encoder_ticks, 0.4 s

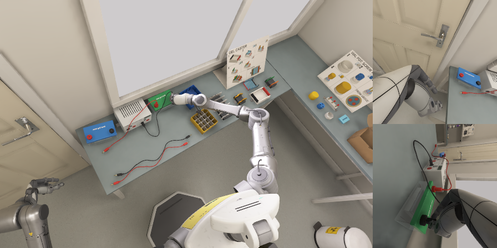R joints 48 59 -72 76 -41 3 55, 772 -290 884, 76 -16 -63, 23 97 4, 0, tips 17 40 133, 17 62 135, 7 49 68, -11 47 60. L joints 9 62 10 110 79 -81 64, 566 461 1021, -2 -72 -70, -83 -38 41, 10, tips 15 -32 134, 16 -69 135, 7 -46 79, -11 -43 71. Torso joints 753. Base. Camera 238 218 2029, 25 -37 -89, -54 -82 18
2590,2716,1230,2917,1583,2087,2674,0,17,40,133,17,62,135,7,49,68,-11,47,60,2155,2750,2164,3298,2948,1121,2781,10,15,-32,134,16,-69,135,7,-46,79,-11,-43,71,753,0,0,2048

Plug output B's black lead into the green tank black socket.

2578,2703,1242,2903,1582,2094,2663,0,21,80,112,26,21,109,7,48,68,-11,46,61,2158,2750,2162,3297,2947,1121,2782,10,16,-32,134,16,-68,135,7,-47,79,-11,-43,71,753,0,0,2048
